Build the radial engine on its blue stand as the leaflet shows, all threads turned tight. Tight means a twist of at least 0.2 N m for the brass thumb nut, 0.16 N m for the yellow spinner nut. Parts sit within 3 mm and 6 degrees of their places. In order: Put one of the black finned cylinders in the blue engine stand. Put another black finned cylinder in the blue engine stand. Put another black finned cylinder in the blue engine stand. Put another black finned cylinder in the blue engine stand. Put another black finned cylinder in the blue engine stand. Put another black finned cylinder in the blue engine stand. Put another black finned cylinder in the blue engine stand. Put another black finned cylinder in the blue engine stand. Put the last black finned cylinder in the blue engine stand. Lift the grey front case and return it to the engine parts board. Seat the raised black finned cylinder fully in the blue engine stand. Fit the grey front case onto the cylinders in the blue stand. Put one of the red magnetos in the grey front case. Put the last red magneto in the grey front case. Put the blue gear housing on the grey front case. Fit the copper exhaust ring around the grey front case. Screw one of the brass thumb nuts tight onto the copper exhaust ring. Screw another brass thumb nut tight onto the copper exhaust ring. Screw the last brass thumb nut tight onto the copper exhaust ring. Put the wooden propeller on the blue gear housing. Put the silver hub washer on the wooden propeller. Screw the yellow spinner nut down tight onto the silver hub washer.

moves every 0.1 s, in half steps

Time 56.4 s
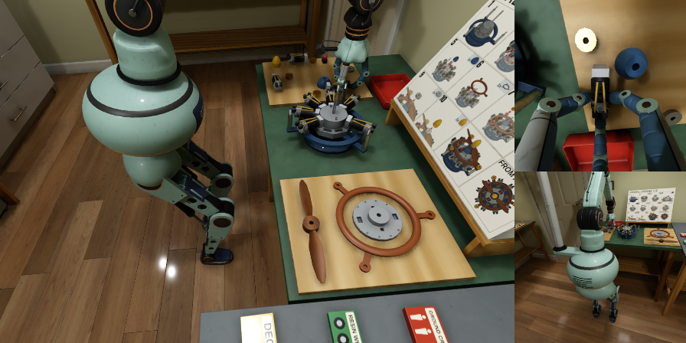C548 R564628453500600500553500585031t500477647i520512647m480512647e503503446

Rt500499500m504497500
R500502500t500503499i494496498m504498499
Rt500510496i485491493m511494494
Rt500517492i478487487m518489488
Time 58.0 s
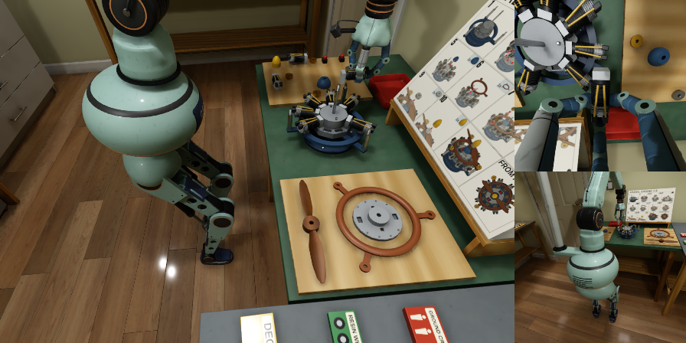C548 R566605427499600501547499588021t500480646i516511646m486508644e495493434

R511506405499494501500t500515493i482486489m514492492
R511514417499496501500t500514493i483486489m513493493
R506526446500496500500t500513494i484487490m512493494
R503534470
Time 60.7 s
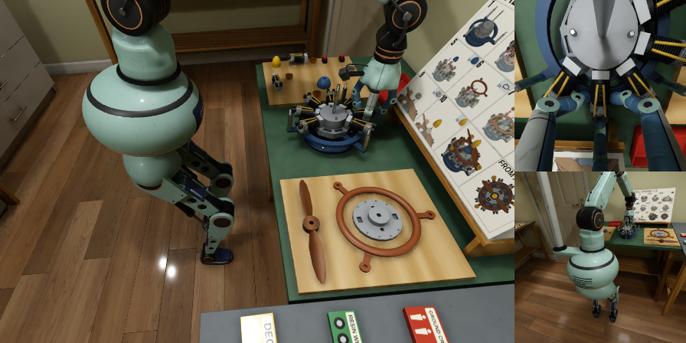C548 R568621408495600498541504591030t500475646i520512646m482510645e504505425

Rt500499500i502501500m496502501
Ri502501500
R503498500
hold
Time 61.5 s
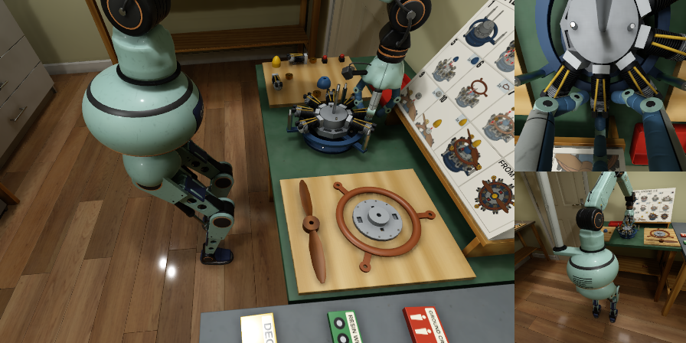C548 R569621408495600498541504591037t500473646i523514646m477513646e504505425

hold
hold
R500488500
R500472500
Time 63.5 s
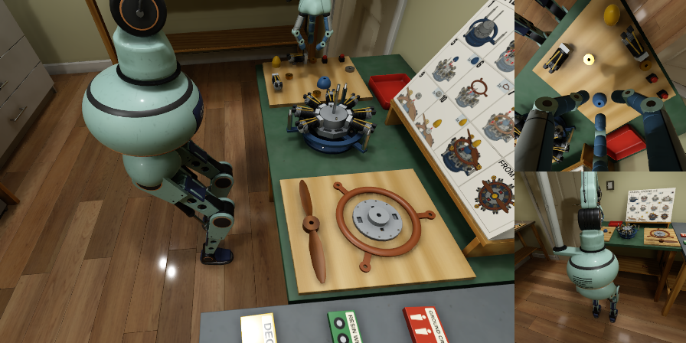C548 R538604475499600499592501540038t500473646i524514646m477514647e479481453

R453520598503532500500
R455538597503532500500
R461556584501528499500
R468564568501522499500
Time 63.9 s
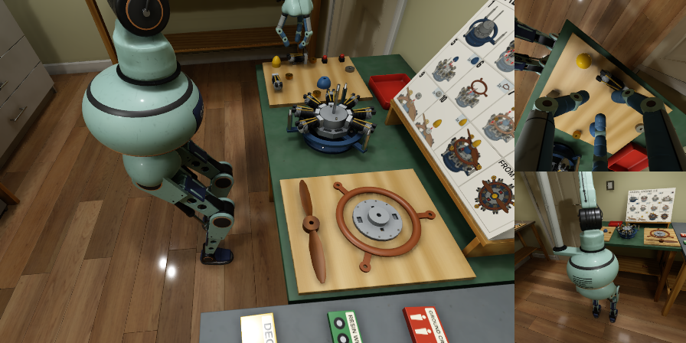C548 R528612495500600499598500518038t500473646i524514646m477514647e479484463

R481554542501512501500
R491534519501506501500
R499516504
hold
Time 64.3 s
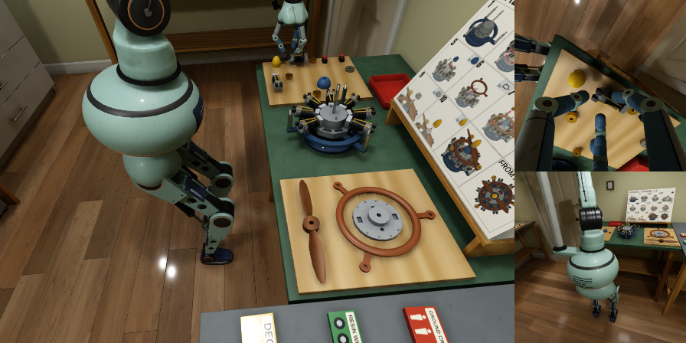C548 R525620501500600500599500512038t500473646i524514646m477514647e483488468

hold
hold
R499508499501502499500
R499518499501506499500
R500530500
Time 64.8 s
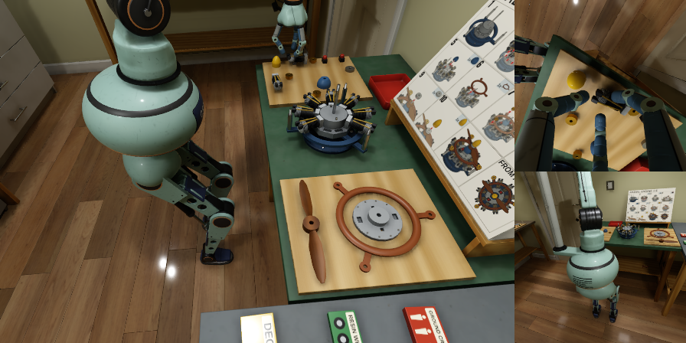C548 R525622501500600500600500510038t500473646i524514646m477514647e483489469

R501538501t500504500i496497500m504497500
R503534500i492495500
R506524500t500504500i495497500m504497500
Rt500504500i496498500m504498500
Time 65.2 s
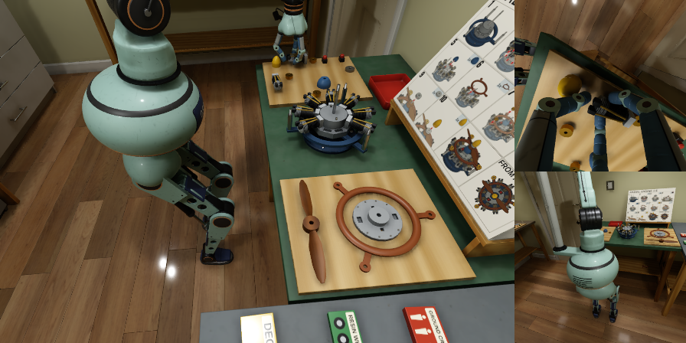C548 R526629501500600500600500509030t500477646i519511647m479511647e487493471

R500504500t500504500i501501500m500501500
Rt500504500
R500500500t500503498i493497497m507496497
Rt500510495i483490492m517490492
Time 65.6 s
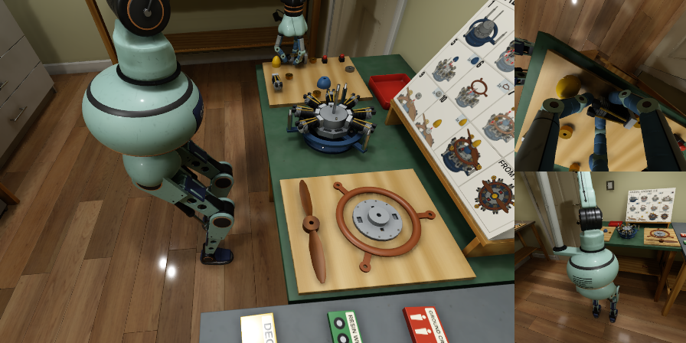C548 R526629501500600500600500509027t500481646i520511646m480512647e487494471

Rt500513493i479488489m521488489
R500498500i481490490m519491490
R500488500t500511495
R500474497
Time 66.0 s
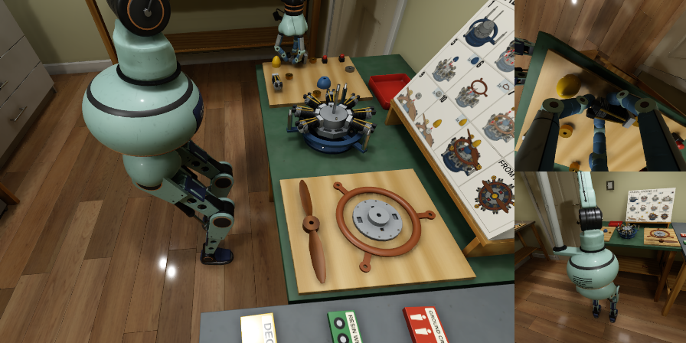C548 R526628501500600500600500509021t500483644i517509646m482509646e487493471

R501450482500496500500t500510496
R502430459500490500500
R504418430500482500500t500511495i480490489m520491489
R507412406500476500500t500512494i479490488m522491488
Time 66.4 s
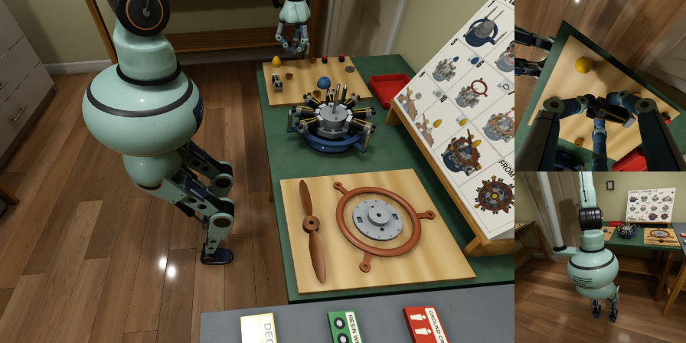C548 R527616495501600501599499514021t500483644i517509646m482509646e479484462

R510412395501472501500t500514493i476488486m524489486
R509414392500472503500t500516492i474487484m526488484
R508418391499472501500t500515492
R508426391499472499500
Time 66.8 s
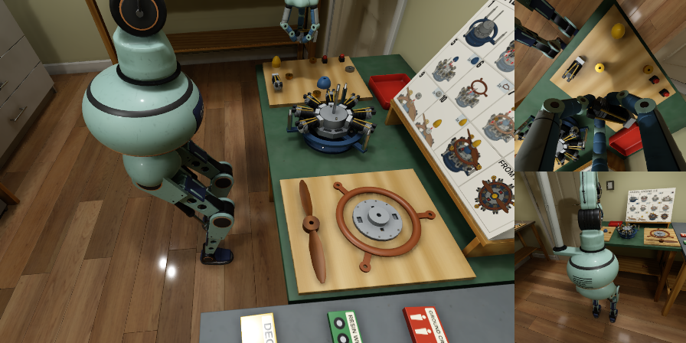C548 R529595469501600502593499537021t500484644i517509645m483509646e466474448

R509446389499472499500
R511470391499472501500
R511488391499470501500
R511496388499470499500
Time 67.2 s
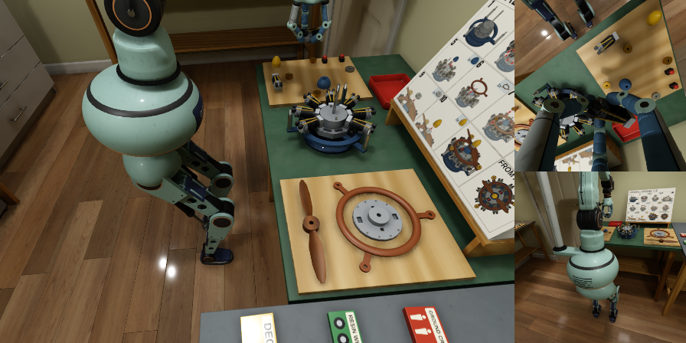C548 R530587445501600502583498556020t500484644i517509645m483509646e461471441

R511500388499472499500
R509502389499472499500
R509502389499472499500
R512502389499472499500
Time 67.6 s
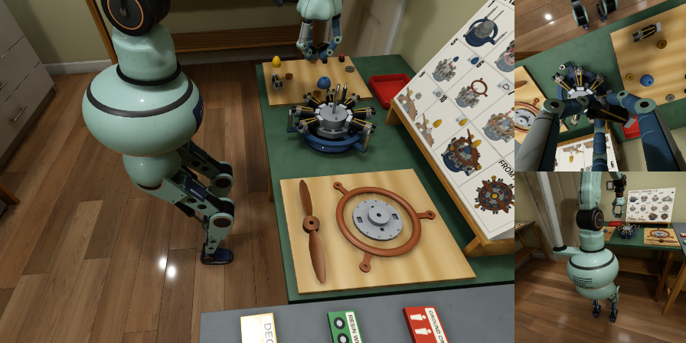C548 R532587424501600503571497570020t500484644i517509645m483509646e463472435

R512504389499472499500
R511508388499470499500
R511522393499472499500
R508542402499476499500t500514493m527489484
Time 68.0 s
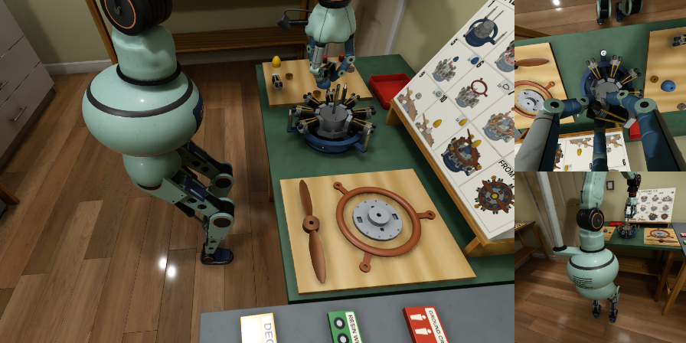C548 R534589397501600504552496585020t500484644i517509645m483509646e470476427

R507562425497482500500
R505574453497488500500
R505578477
R501572493499498499500
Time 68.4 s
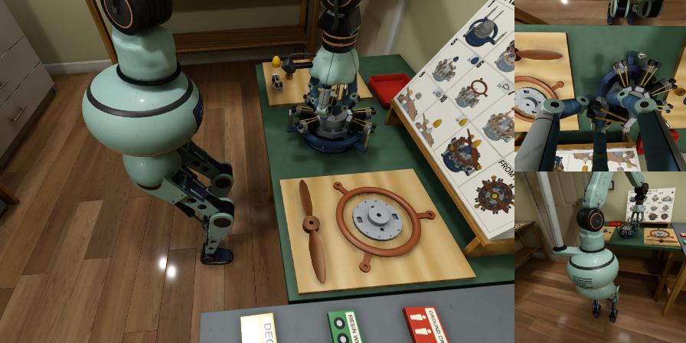C548 R535604385501600503543497590020t500484644i518509645m483509646e479483418

R500552500
R500532500
R500516500i473488483
hold
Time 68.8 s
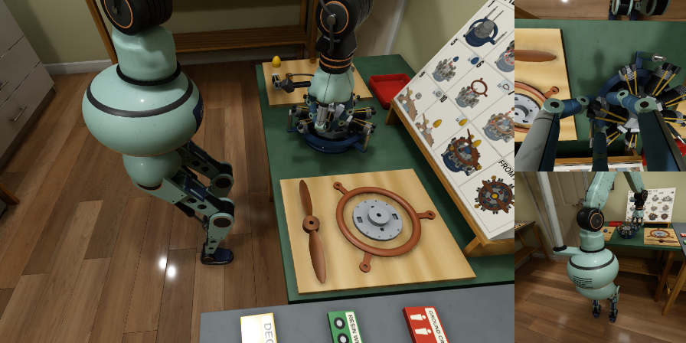C548 R535612385501600503543497590020t500484644i518509645m483509646e483486416

hold
hold
R500514497506504497500
R501526496510508493500
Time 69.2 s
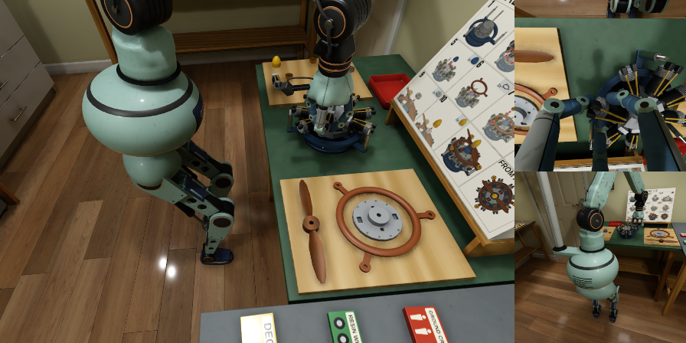C548 R535614385503600505545494589020t500484644i517509645m483509646e484487416

R500532497508506494500
R500530500
R500526500
R500518500
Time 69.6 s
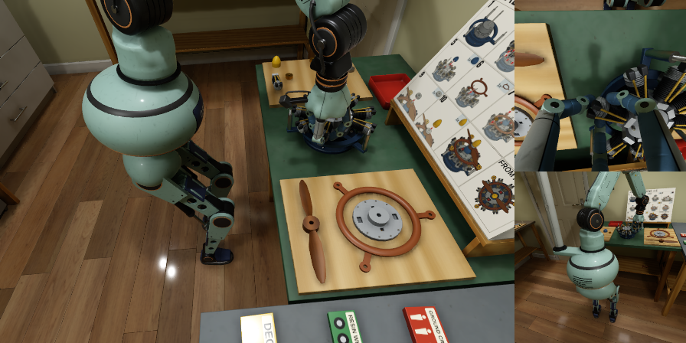C548 R535620385505600508546491588020t500484644i517509645m483509646e486490413

R499516501
R500512503
R500508503
R501506501
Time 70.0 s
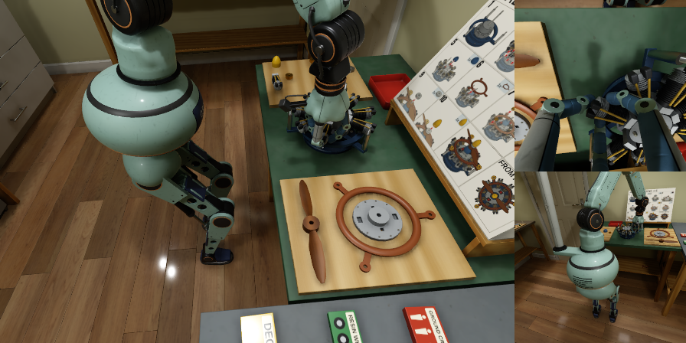C548 R535622385505600508546491588020t500484644i517508645m483509645e487491412

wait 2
Rt500510495i479491488m520492489
Rt500504499i492497497m507497497
R500500500t500499500i501500500m499500500
Rt500497500i502501500m498501500
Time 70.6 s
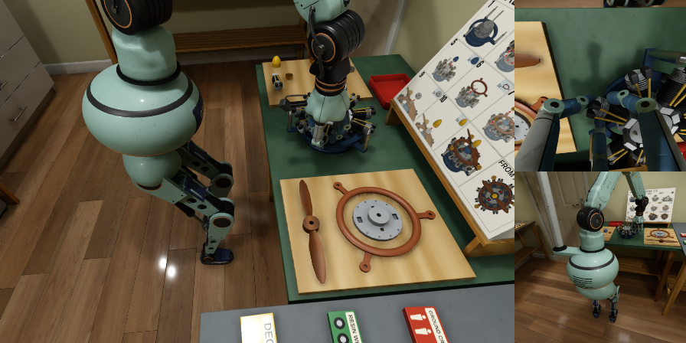C548 R535622385505600508546491588023t500483645i519509646m482510646e487491412

Rt500495500i504502500m496502500
Rt500492501i504504500m495503500
Ri504504501m495503501
Rt500495501i502503501m497502501
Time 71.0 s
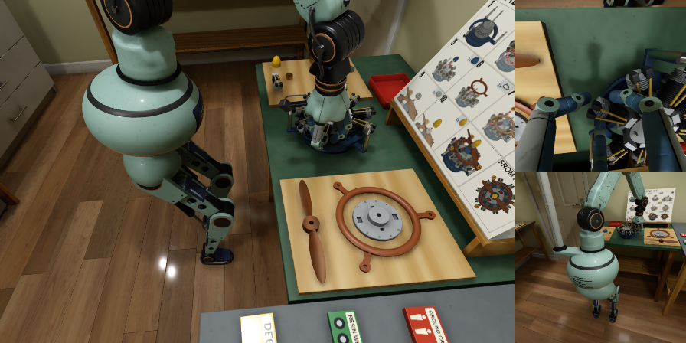C548 R535622385505600508546491588034t500475645i523512646m478512646e488491412

hold
hold
R500498497t500499501m500501500
R497498494i500501500
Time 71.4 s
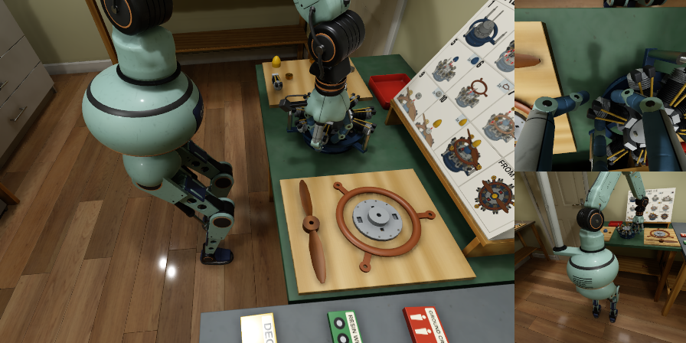C548 R535622385505600507546491588038t500473646i524513646m476513646e487491412

R495496493
R497498494
hold
hold
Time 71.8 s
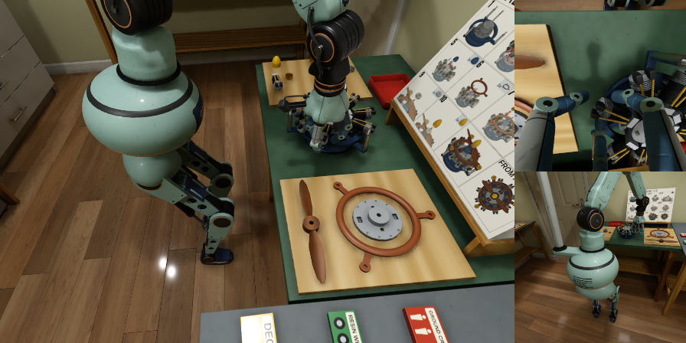C548 R535622384505600508546491588039t500473647i524514646m476514646e487491412

hold
R500486500
R500470500
R499450501
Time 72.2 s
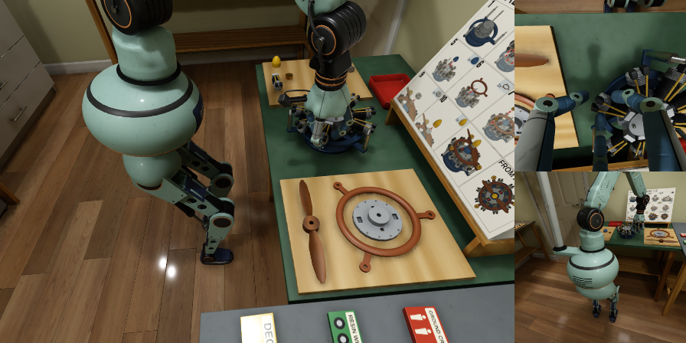C548 R535617384505600507546491588039t500473647i524514646m476514646e485489412

R498442509499504501500
R491454527500516503500
R485476552502530504500
R478490577500542506500
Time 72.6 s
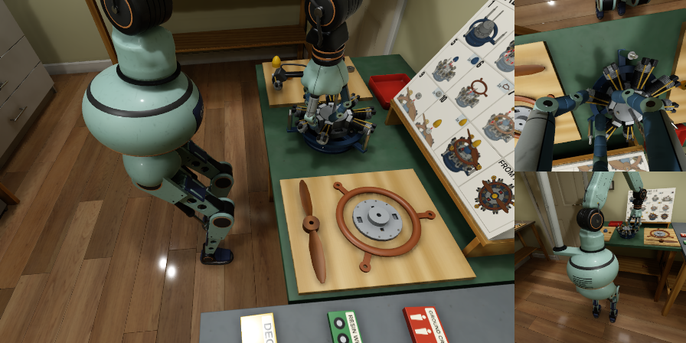C548 R532609392504600507560492580039t500473647i524514646m476514646e479483418

R472498596497554506500
R468500603497558506500
R468500603500558506500
R468500603500560506500
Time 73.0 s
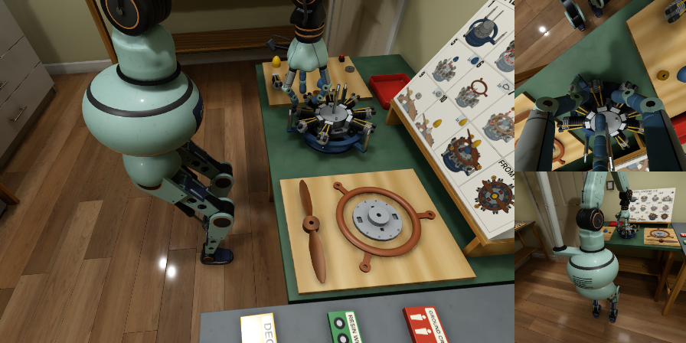C548 R525609414503600504588496547039t500473647i524514646m476514646e474477429

R468500603500560506500
R469500605499560504500
R468500603499560504500
R468504603500560503500
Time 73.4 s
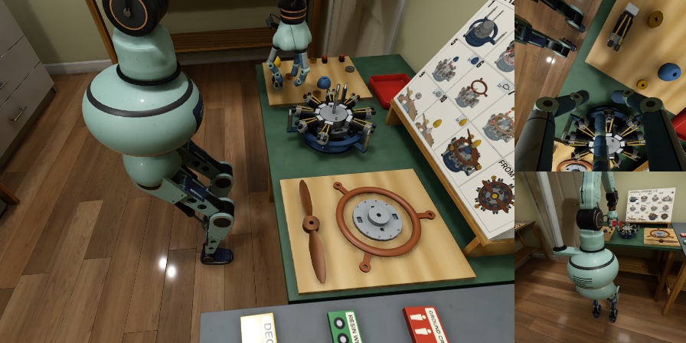C548 R518609438501600501600499503039t500473647i524514646m476514646e468474438

R470514600500558503500
R474534590499552501500
R479550576499544501500
R487548550500530503500
